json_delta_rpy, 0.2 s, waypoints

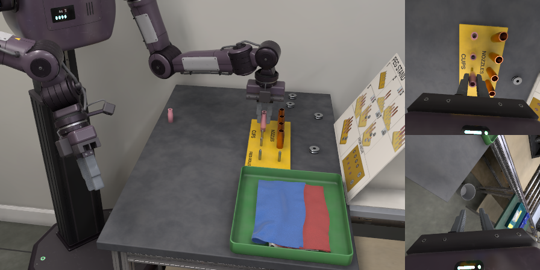R 574 -193 1003, 53 0 -85, 85 0 53, 31. L 476 417 912, 0 0 -100, 75 66 0, 17. Base. Camera 1357 -510 1604, -68 53 -51, 62 79 -1

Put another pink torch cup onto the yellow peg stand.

{"right": {"position": {"x": 0.1, "y": 0.0, "z": -0.1}, "rotation": {"roll": 0.1, "pitch": 0.0, "yaw": 0.0}}, "left": {"position": {"x": -0.3, "y": -0.4, "z": -5.7}, "grip": 0.12}, "base": {"forward": 0.0, "left": 0.1, "turn_left": 0.0}}
